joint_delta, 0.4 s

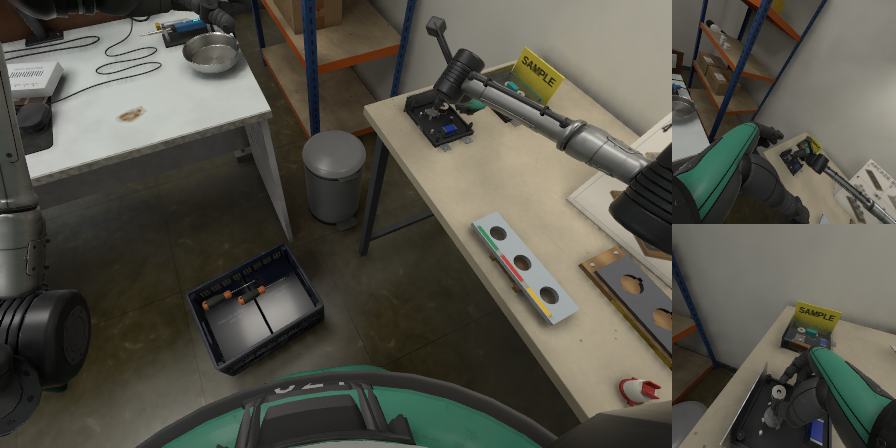R joints 57 38 -63 67 16 -66 120, 672 -343 32, 45 12 -88, 30 -95 3, 13, tips 14 27 124, 15 66 125, 6 44 71, -10 41 62, -22 39 57. L joints 37 13 -5 106 68 -80 47, 517 42 337, -20 -91 -36, -98 19 7, 96, tips 15 12 123, 21 -106 124, 4 -106 125, -13 -107 122, -28 -104 102. Torso joints 284. Base. Camera 106 -10 523, 50 -8 -86, -14 -99 1

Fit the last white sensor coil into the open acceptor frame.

R507563503602530448499501t501499500i500500500m500500502r500500502l500500502 B500500500
